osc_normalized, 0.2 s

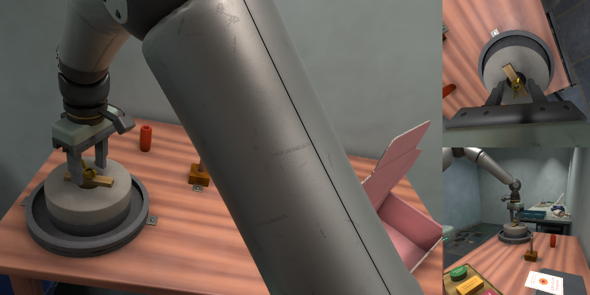R 449 389 916, 0 0 -100, -91 40 0, 52. Camera -54 196 1363, 82 -7 -56, 4 -98 18

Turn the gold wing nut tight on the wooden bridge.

[-0.052, 0.012, 0.014, 0.000, 0.000, 0.000, 0.06]
